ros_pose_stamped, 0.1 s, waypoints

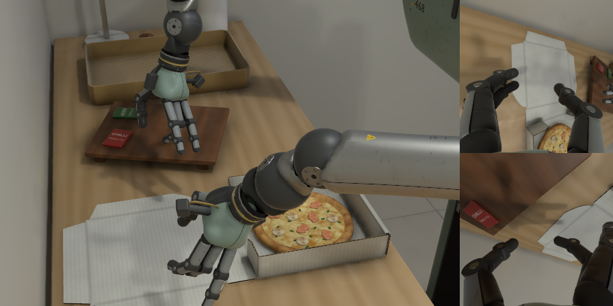R 649 -153 117, 33 11 -94, -52 85 -8, 57, tips 0 -39 138, 23 102 130, 0 36 138, -23 103 129. L 648 226 141, 52 -44 -74, -13 -89 43, 59, tips 0 40 145, 23 -38 146, 0 -37 146, -23 -103 129. Base. Camera 745 936 791, -19 -81 -56, -97 24 -1
right_pose: {position: {x: 0.6486, y: -0.1532, z: 0.1173}, orientation: {x: -0.276, y: 0.945, z: 0.006, w: 0.174}}
right_gripper: {position: 0.0571}
right_thumb: {thumb_x: 0.0000, thumb_y: -0.0388, thumb_z: 0.1382}
right_index: {index_x: 0.0230, index_y: 0.1017, index_z: 0.1298}
right_middle: {middle_x: 0.0000, middle_y: 0.0359, middle_z: 0.1384}
right_ring: {ring_x: -0.0230, ring_y: 0.1026, ring_z: 0.1290}
left_pose: {position: {x: 0.6483, y: 0.2262, z: 0.1406}, orientation: {x: 0.932, y: -0.002, z: 0.278, w: 0.233}}
left_gripper: {position: 0.0593}
left_thumb: {thumb_x: 0.0000, thumb_y: 0.0396, thumb_z: 0.1449}
left_index: {index_x: 0.0230, index_y: -0.0378, index_z: 0.1462}
left_middle: {middle_x: 0.0000, middle_y: -0.0374, middle_z: 0.1461}
left_ring: {ring_x: -0.0230, ring_y: -0.1029, ring_z: 0.1287}
base: {forward: 0.0000, left: 0.0000, turn_left: 0.000}

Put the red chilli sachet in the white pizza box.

right_pose: {position: {x: 0.6888, y: -0.2149, z: 0.1046}, orientation: {x: -0.366, y: 0.918, z: 0.045, w: 0.148}}
right_gripper: {position: 0.0589}
right_thumb: {thumb_x: 0.0000, thumb_y: -0.0401, thumb_z: 0.1377}
right_index: {index_x: 0.0230, index_y: 0.1025, index_z: 0.1290}
right_middle: {middle_x: 0.0000, middle_y: 0.0376, middle_z: 0.1385}
right_ring: {ring_x: -0.0230, ring_y: 0.1023, ring_z: 0.1290}
left_pose: {position: {x: 0.6483, y: 0.2254, z: 0.1405}, orientation: {x: 0.933, y: -0.003, z: 0.274, w: 0.232}}
left_gripper: {position: 0.0596}
left_thumb: {thumb_x: 0.0000, thumb_y: 0.0394, thumb_z: 0.1450}
left_index: {index_x: 0.0230, index_y: -0.0383, index_z: 0.1462}
left_middle: {middle_x: 0.0000, middle_y: -0.0381, middle_z: 0.1460}
left_ring: {ring_x: -0.0230, ring_y: -0.1028, ring_z: 0.1288}
base: {forward: 0.0004, left: 0.0003, turn_left: 0.000}
